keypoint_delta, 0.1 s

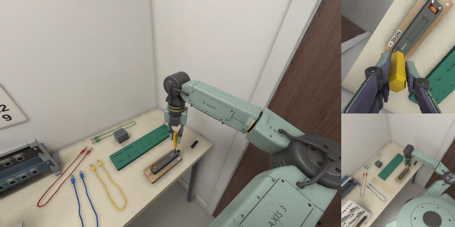R 22 399 398, 0 100 0, -98 0 21, 20. Base. Camera 566, 0 57 83, 100 0 0

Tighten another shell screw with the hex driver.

R489499490479500513519500485
